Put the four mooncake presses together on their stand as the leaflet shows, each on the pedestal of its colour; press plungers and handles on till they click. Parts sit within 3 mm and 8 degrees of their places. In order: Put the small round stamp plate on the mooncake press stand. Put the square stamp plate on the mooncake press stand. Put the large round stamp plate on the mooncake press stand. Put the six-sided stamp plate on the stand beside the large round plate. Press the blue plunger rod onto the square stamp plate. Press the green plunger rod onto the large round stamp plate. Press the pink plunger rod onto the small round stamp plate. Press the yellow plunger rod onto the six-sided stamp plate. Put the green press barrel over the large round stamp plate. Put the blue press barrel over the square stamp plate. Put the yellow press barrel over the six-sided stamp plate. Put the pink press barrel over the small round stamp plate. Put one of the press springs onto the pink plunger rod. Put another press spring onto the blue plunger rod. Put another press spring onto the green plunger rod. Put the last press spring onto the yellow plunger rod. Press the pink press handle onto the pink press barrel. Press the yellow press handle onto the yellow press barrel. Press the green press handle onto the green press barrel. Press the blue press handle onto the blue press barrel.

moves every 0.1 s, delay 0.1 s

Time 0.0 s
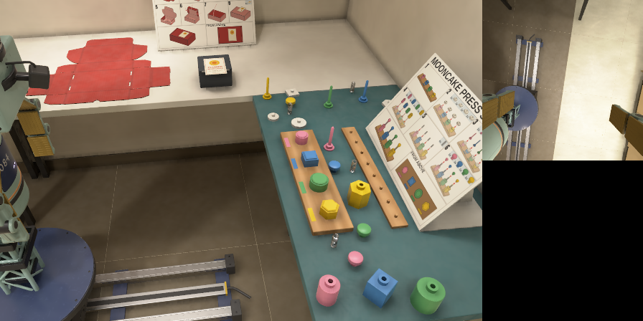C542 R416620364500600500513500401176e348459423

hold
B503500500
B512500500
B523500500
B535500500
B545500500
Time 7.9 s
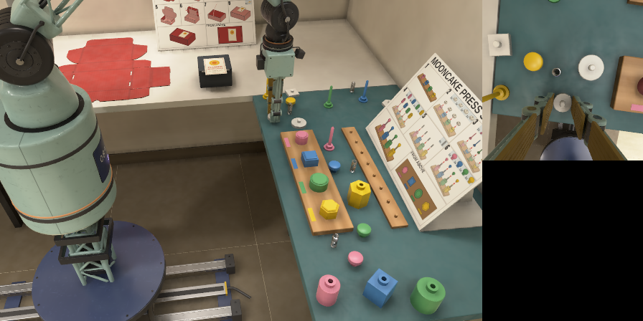C542 R526699531500600501513501401037e486504515

R507477486
R511478477
R516480470
R520483463
R522485459
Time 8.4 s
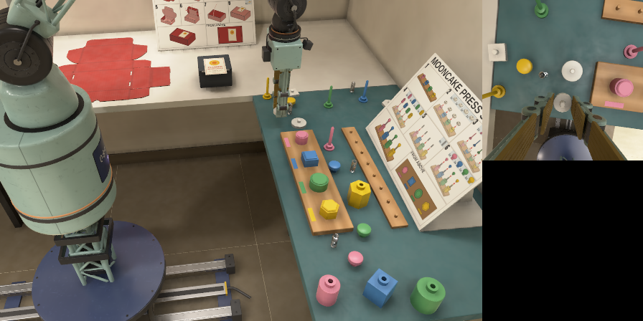C542 R530689523501600501513501401037e482496506

R523488458
R521492459
R519497464
R515503470
R510508482
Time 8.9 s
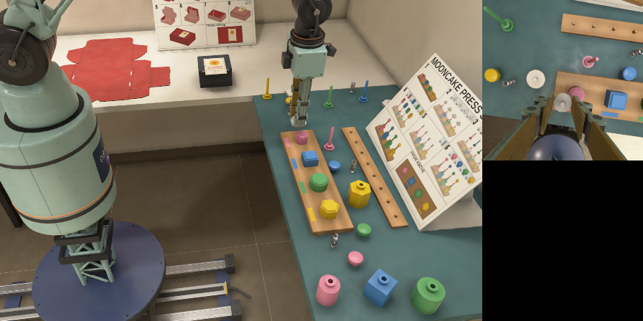C542 R543682500500600502513502401037e485495489

R505509491498500499500
R501506498
R500503500
hold
hold
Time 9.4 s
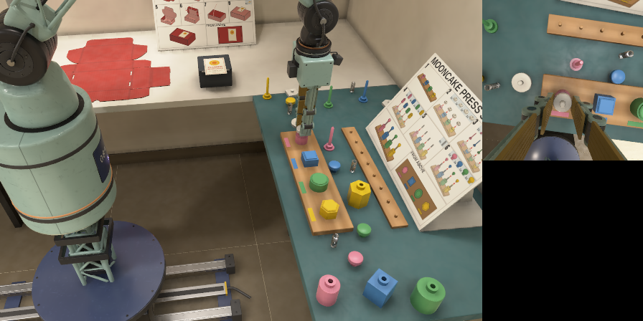C542 R546685495500600500513500401037e488498487

R499502500
R499505500
R500507500
R500506500
R500505500
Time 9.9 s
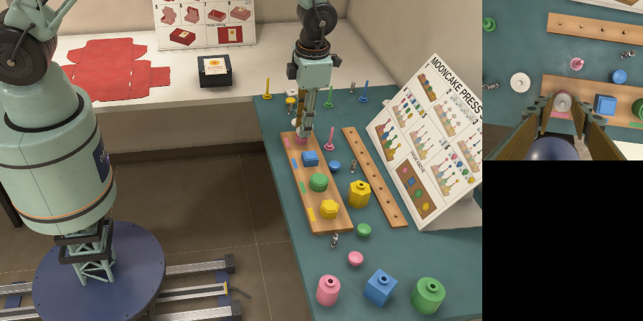C542 R545687495500600500513500401037e489499487

R500505500
hold
hold
R500501500499500500515
hold
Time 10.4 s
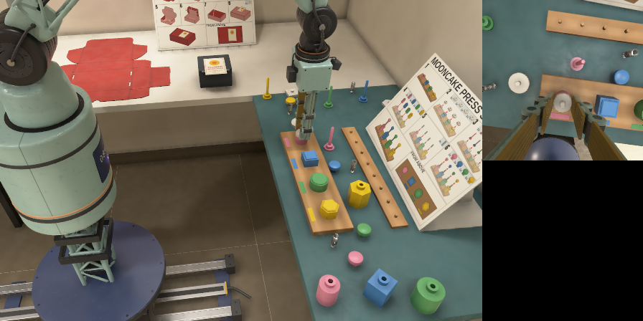C542 R545689495500600500513500401037e490500487

hold
hold
hold
hold
R500498500
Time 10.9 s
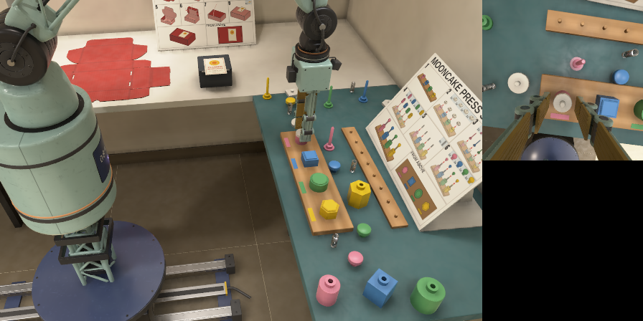C542 R545689495500600499513499401053e490500488

R500492500
R500485502
R500479509500499500500
R500478518
R500484531500498500500
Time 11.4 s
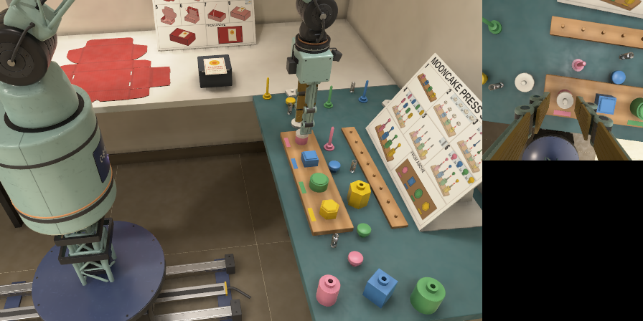C542 R545682497501600500514499401053e486496488

R501492543500497501506
R501501552500496501500
R501505555501496500500
R500507556501496500500
R501507556501495500500
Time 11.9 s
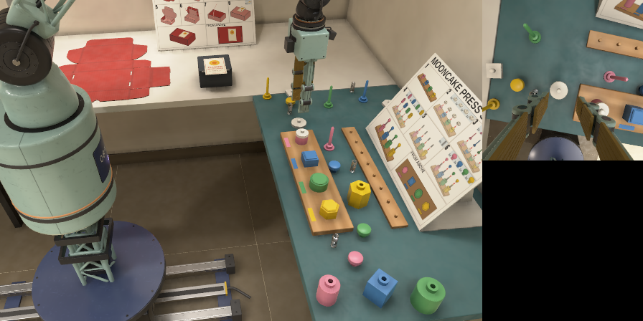C542 R545680519500600499519499402059e483496503

R501508556502495500500
R501508556502496500500
R501509556502496500500
R500511555502496500500
R500514548502497500500
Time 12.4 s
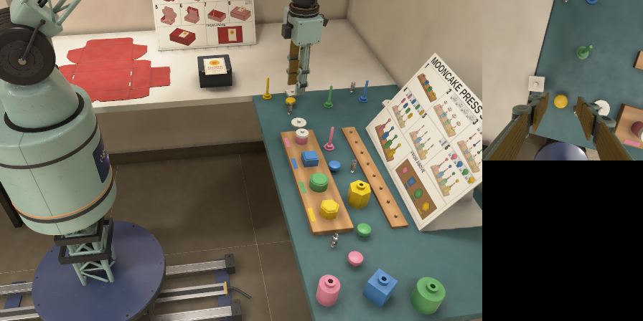C542 R545685553499600498528499404059e483503522

R500516540502498499500
R501517525
R500514512
R500509504
R500503501
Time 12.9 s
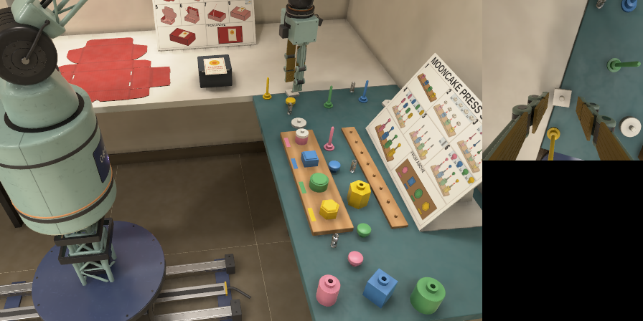C542 R545692567500600499530499405059e484512535

hold
hold
hold
hold
hold
hold
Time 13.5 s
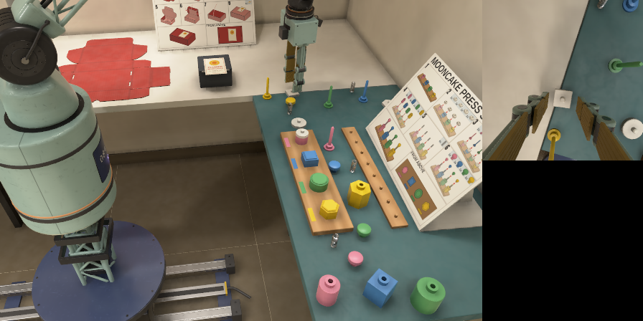C542 R545692568500600500530500405059e485512534

hold
R499504500
R499508500
R500513500
R500515499
R500514500
R500510500
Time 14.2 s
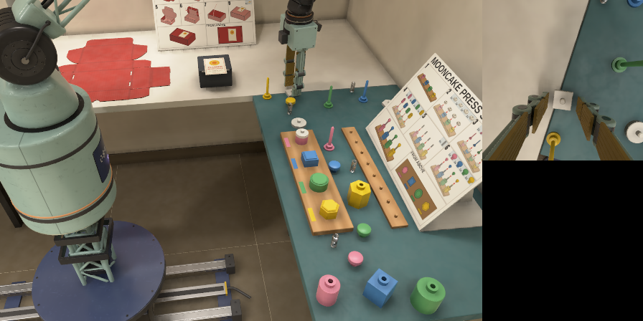C542 R545697567500600500530500405059e487515535

hold
hold
hold
R500500500500500500471
hold
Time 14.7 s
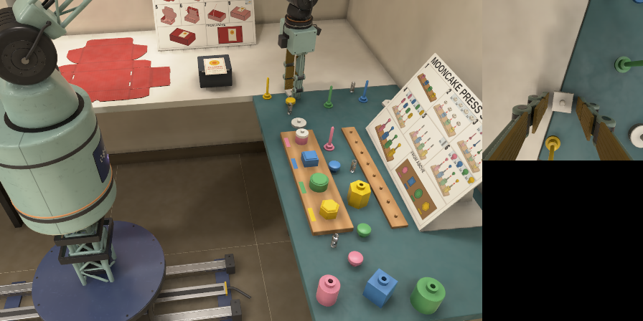C542 R545700567500600500530500405059e488517536

hold
hold
hold
hold
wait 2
R500493500
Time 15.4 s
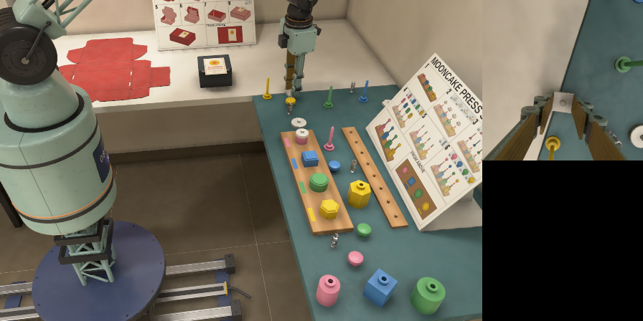C542 R545700567500600500530500405039e488517536

R500484498
R501474491
R503470482500501501500
R505472470500502501500
R508478459500502501500
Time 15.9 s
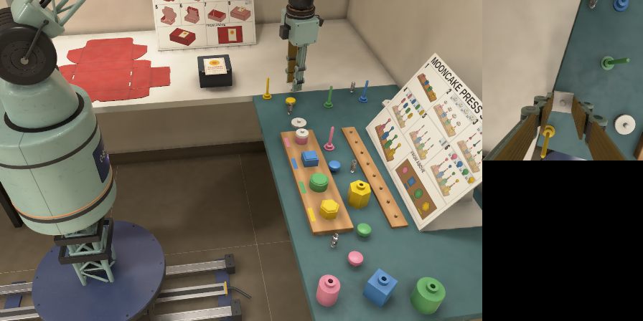C542 R546689562501600500529500404039e484510531

R509487451500503501500
R509492446499503501500
R509495445499503501500
R507496445498503500500
R506497445498503500500
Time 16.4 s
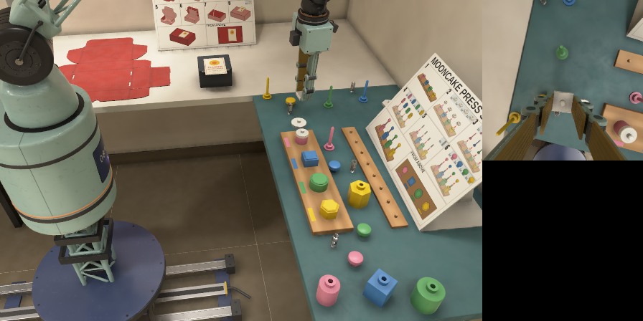C542 R551683535500600502524502403039e486502513

R503497445498504500500
R501497444498504500500
R499497444499503500500
R497497444498503500500
R495497445498503500500
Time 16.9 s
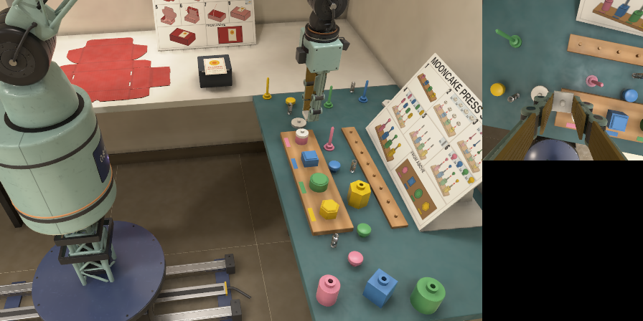C542 R552681504500600502518502402039e487498494

R493498445498503500500
R493500446498503500500
R494504451
R494508459
R497511473
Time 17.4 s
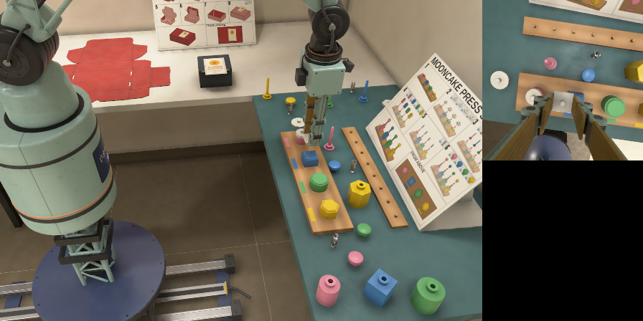C542 R549681476501600501514501401039e487496475

R499511487
R500508496
hold
R500500500500500500500
hold
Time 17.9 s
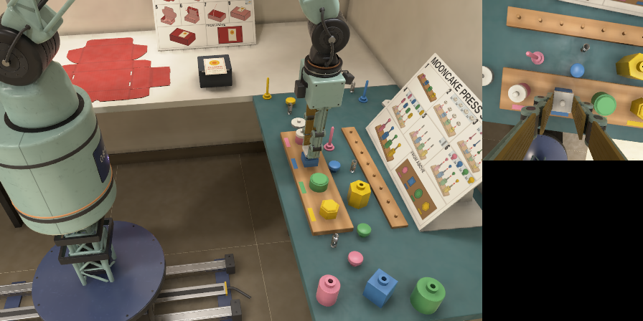C542 R548685471500600500514500401039e489498471

hold
R500503501
R500505501500501500500
R500507500
R500506500
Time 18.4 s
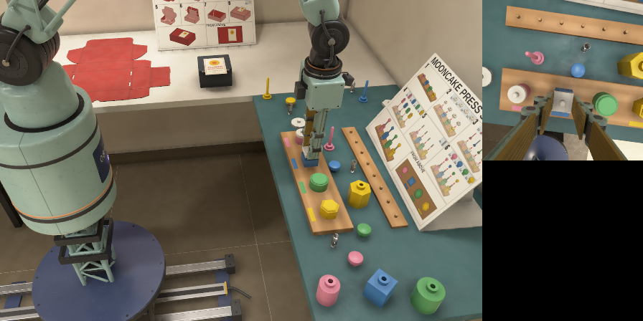C542 R548687471500600500513500401039e490499471

R500506500
R500505500
R500503500
hold
hold
R500501500500500500515
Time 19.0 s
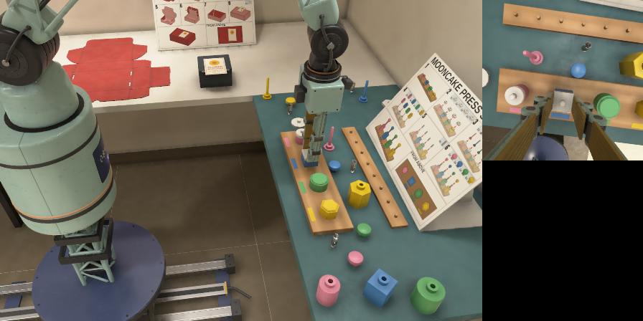C542 R548689471500600500513500401039e491501471

hold
hold
hold
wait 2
R500496500
R500489500
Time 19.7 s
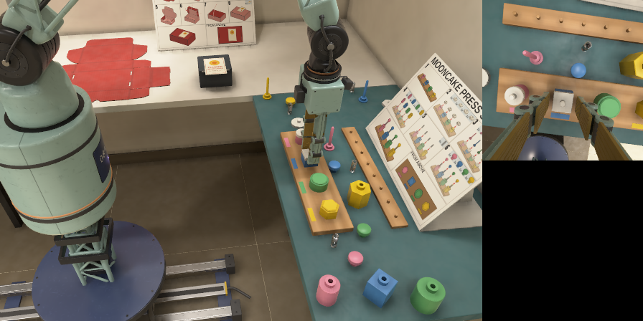C542 R548689471500600500513500401054e492501471

R500482503500498500500
R500478510500496500500
R499480519500492500500
R499486527500486501500
R499493531500482501514
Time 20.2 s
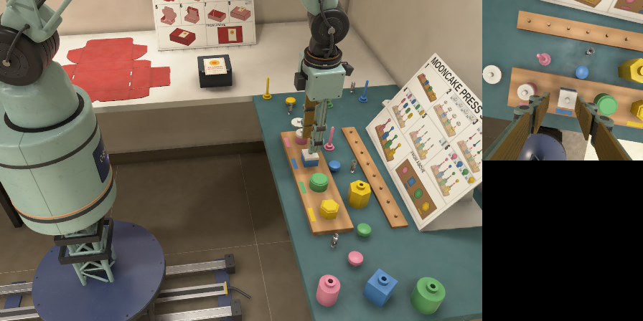C542 R548680475501600500519500402054e486495474

R500498533500481500500
R499500533500482500500
R499501533500482500500
R500503533501481501500
R499503534501482501500
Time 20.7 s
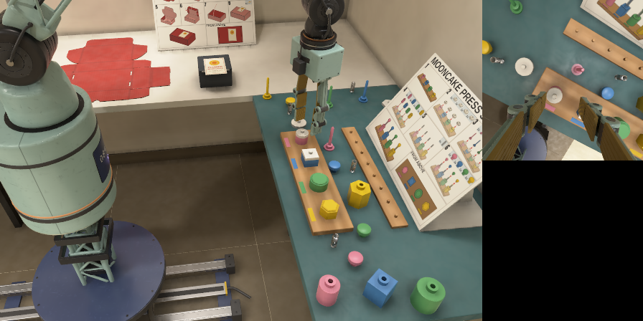C542 R547679492500600499551499414068e484494486

R499504533501482500500
R499505533501481500500
R500507532501482500500
R500511533501482500500
R499515530501486500500
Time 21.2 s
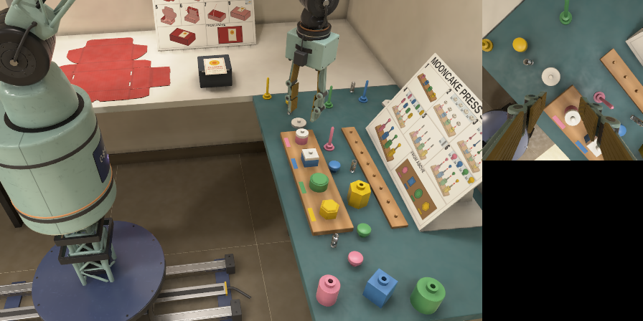C542 R547681510500600499578500437068e485497497

R499521526502491500500
R499522518502496500500
R499519509501499499500
R500512503
R500505501
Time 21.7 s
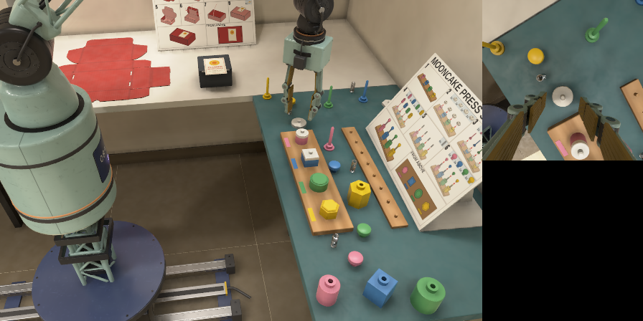C542 R547691522499600499587500450068e490504506

hold
hold
R500504499
R500509499501500500500
R500514500
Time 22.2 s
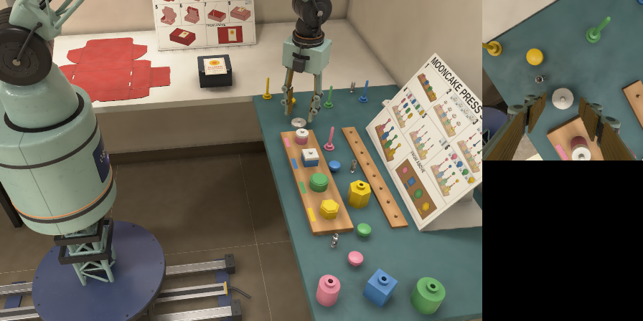C542 R546693522500600500586500450068e491505506

R500515500
R500513500
R500509499
hold
R500501500
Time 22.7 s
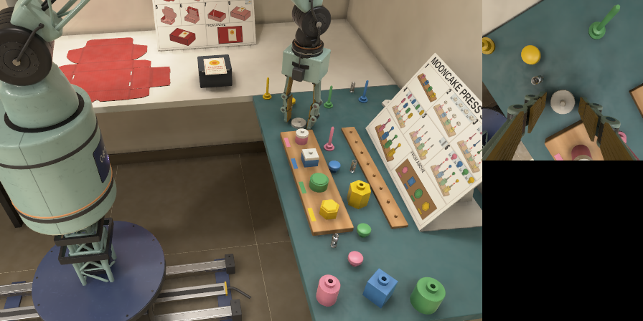C542 R547700522500600500586500450068e494510507

hold
R500500500500500500471
hold
R500500500
hold
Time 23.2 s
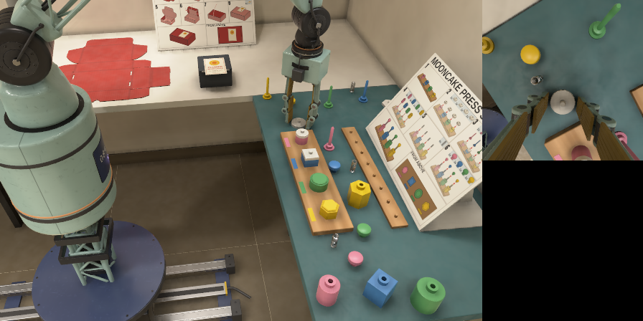C542 R547700522500600501586500450053e495510507

hold
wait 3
R500493500
R500484499
R500472497
R501466493
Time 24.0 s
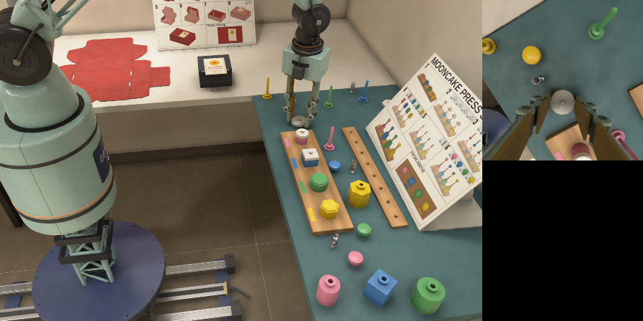C542 R546697522500600501586500450050e493508506

R501465484
R502471474
R502479464
R503486457
R503493451
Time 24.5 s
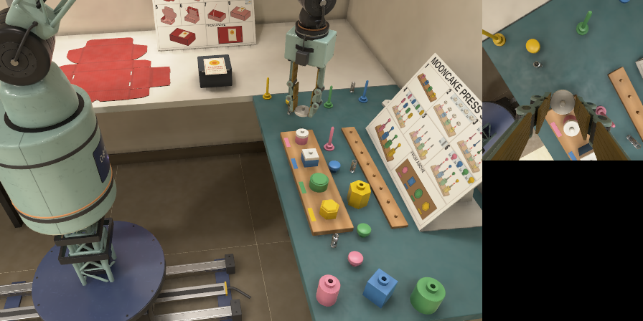C542 R547681511501600501586500450050e485496497

R503497447
R503500445
R502501444
R502501444
R503501445
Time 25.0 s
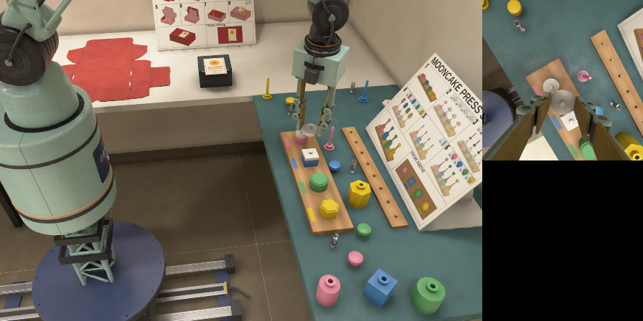C542 R549679483500600502586501450050e485495478

R503502445
R503504446
R503508451
R503512459
R502513474
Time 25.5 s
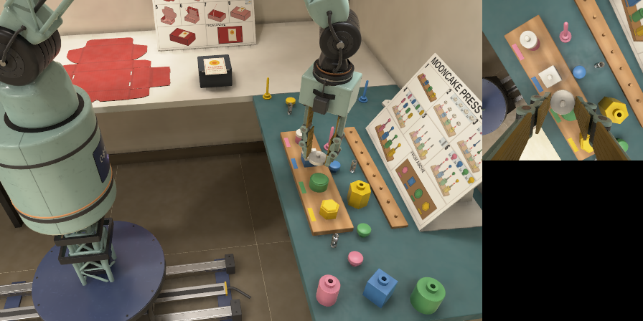C542 R551680454500600503586502450050e487497459

R501512487
R501508496
hold
hold
hold
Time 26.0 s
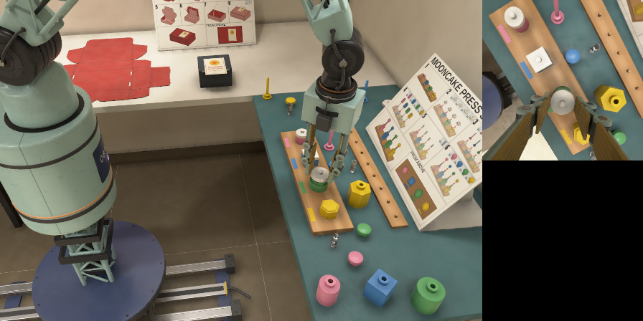C542 R552685446500600501586500450050e490500455

R500503500
R500505501
R500506501
R500506500
R500506500
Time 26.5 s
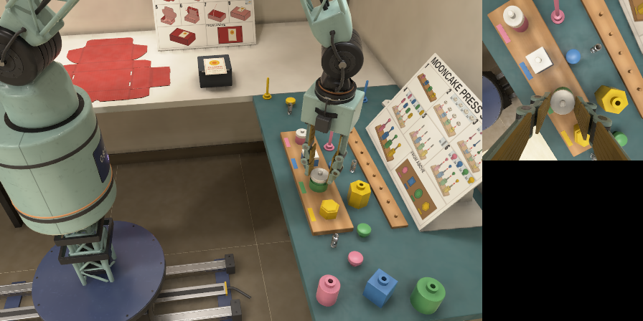C542 R552687447500600501586500450050e491501455

R500506500
hold
hold
hold
R500500500500500500515
R500500500500500500514
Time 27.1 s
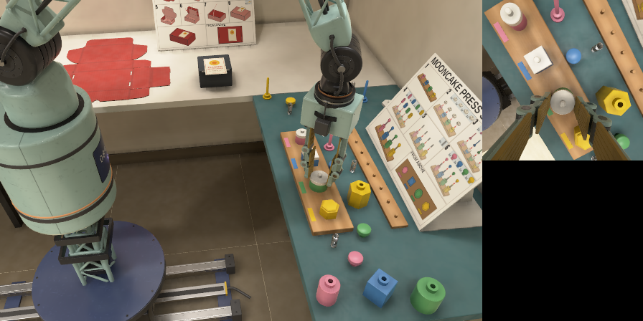C542 R552689447500600501586500450050e492503455

hold
hold
hold
hold
R500497500
R500490500
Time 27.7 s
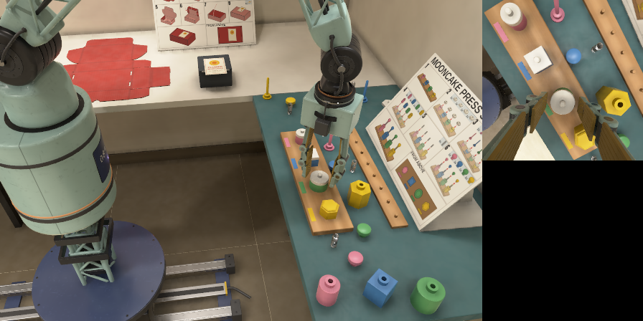C542 R552689447500600501586500450064e492503455

R501482504
R503476511
R507477522500501500500
R510483535501501500500
R513492546502502499500
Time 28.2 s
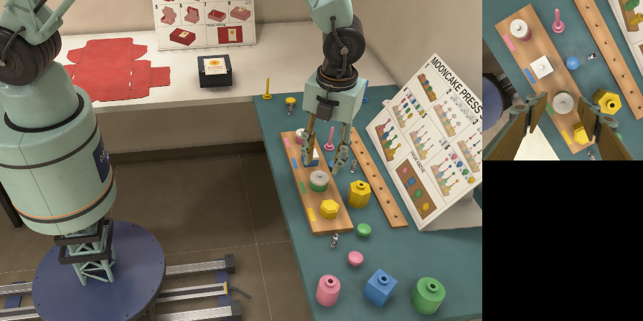C542 R553679452501600501586500449064e487497458

R515497550503503498500
R516499551504503498500
R516501551504503498500
R516502552504503498500
R518502551505503497500
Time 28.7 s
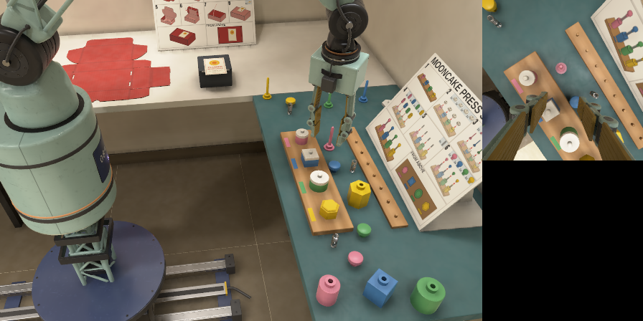C542 R560677475503600503584500445064e488497473

R521502550505504497500
R523502548505504497500
R527502547505503497500
R530502544505503497500
R534502542505503497500
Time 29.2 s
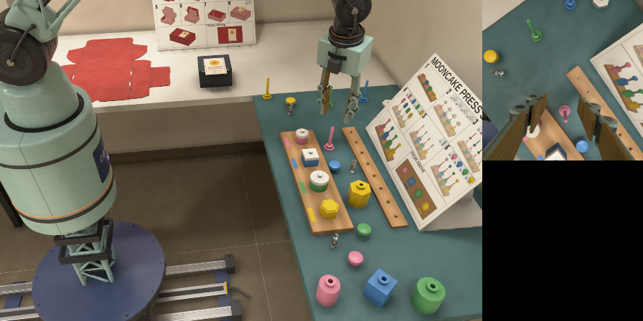C542 R572678504507599509580500440064e492502487

R537502540504503496500
R539502538504504496500
R541502536505504496500
R543502532505503496500
R546502530505503495500
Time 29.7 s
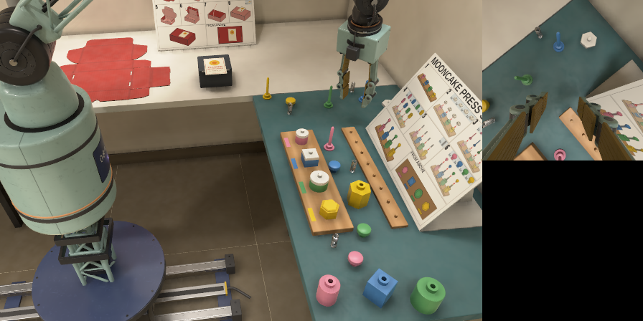C542 R589679524511599513576500435064e499513498

R547503529504504495500
R547503527504504495500
R546506527504503495500
R545510526503502495500
R539516523503502496500
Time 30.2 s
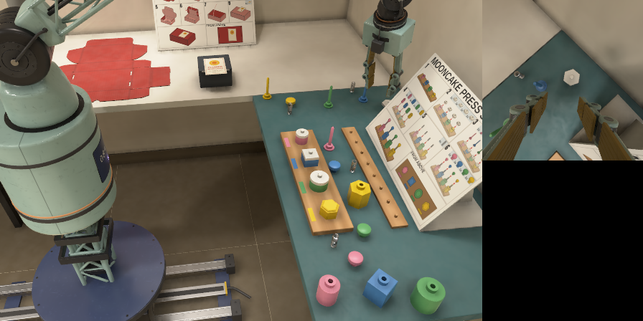C542 R615680541516597517571501430064e508529504

R530522518
R520523511
R511520505
R504513501
hold
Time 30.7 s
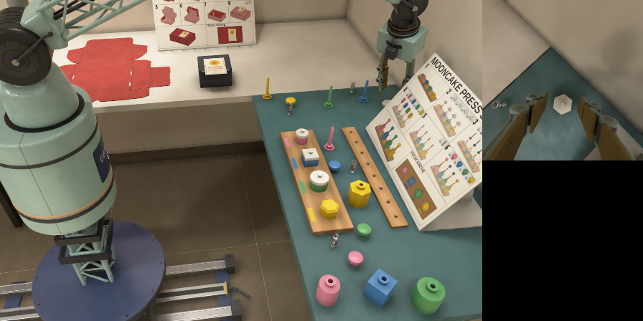C542 R628690550517597519570501429064e516546509

hold
hold
hold
R501505500
R501509500500501499500
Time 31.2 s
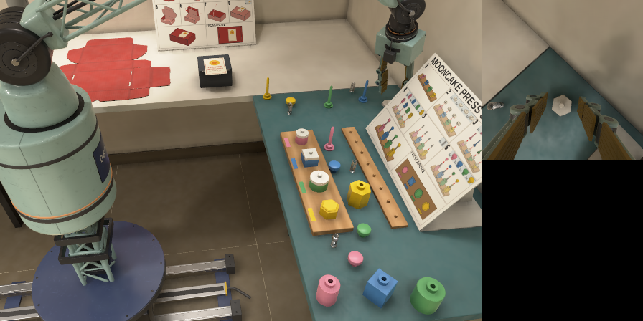C542 R629692550519596519570500429064e516546509

R500514500
R500515500
R500513499
R500510500
R500504500
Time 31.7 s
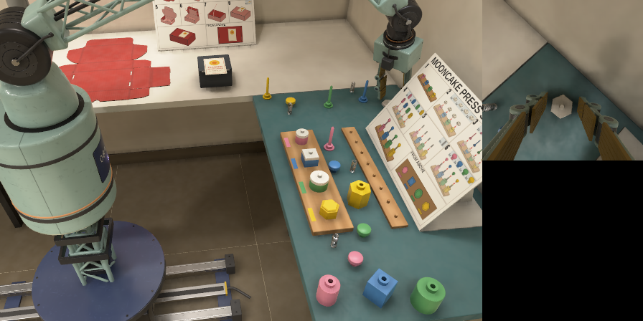C542 R629698550520596519570500428064e518550509

hold
hold
R500500500500501500469
hold
hold
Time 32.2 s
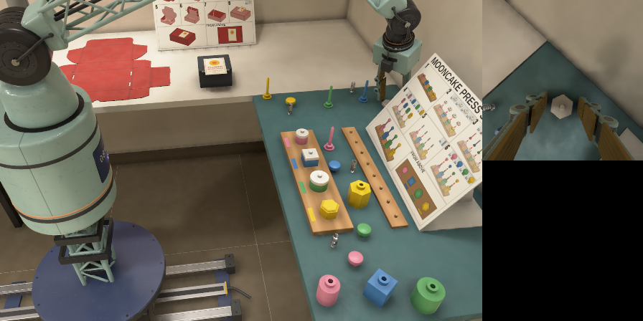C542 R629699550520596519569500428064e518550509

hold
hold
hold
hold
hold
R500492500
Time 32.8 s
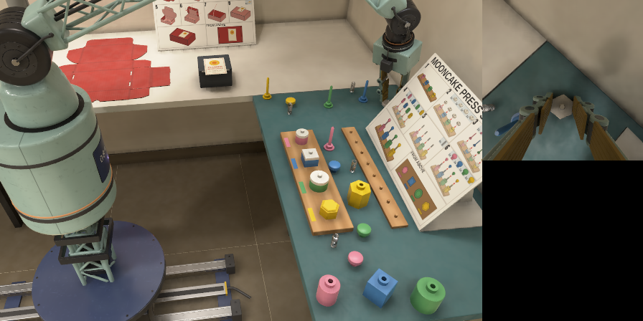C542 R629699550520596519569500428042e518550509

R500483500
R499470499500499500500
R499463499
R495457496500498501500
R490460492
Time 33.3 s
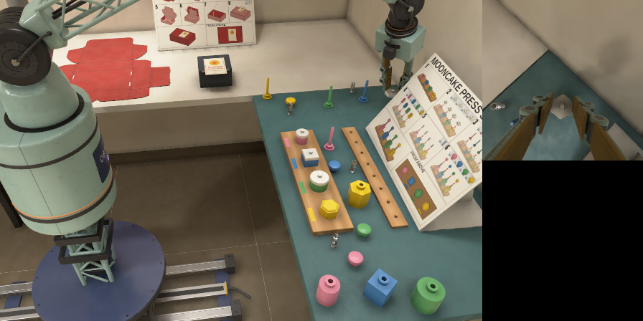C542 R628685549521596520570499428042e515543508

R482468485500497501500
R475475478500496501500
R468485472500496502500
R462493468499496502500
R459499466499495502500
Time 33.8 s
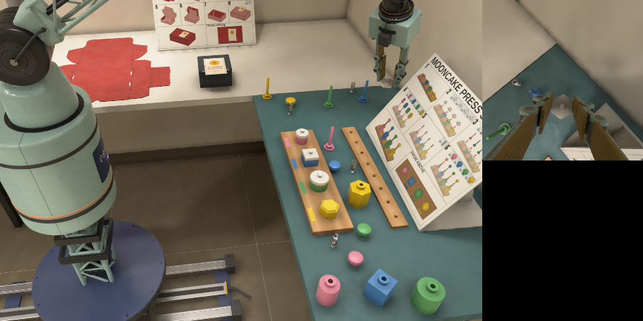C542 R616672538521596521574499432042e506524501

R457501464499495503500
R457503463500495503500
R458504463499495503500
R460504462499495503500
R462504460499495503500
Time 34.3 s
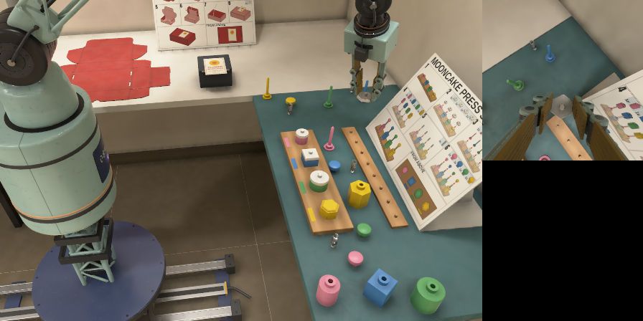C542 R596672521520595522579498438042e496508490

R464504458500495503500
R466504456500495503500
R469504454499496502500
R471504453499496502500
R473504451499495502500
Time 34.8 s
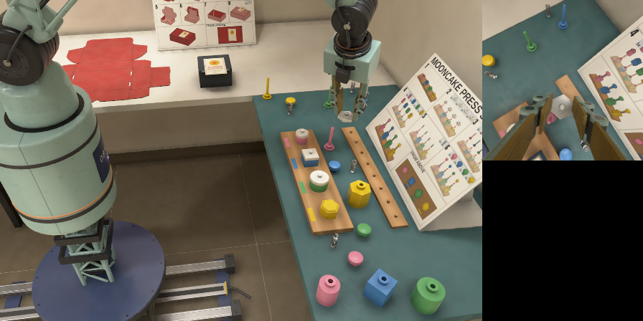C542 R576674495517596524584499446042e491500475

R476504450499495502500
R480504449499495502500
R482504447499495502500
R484504446499496501500
R487504445499496501500
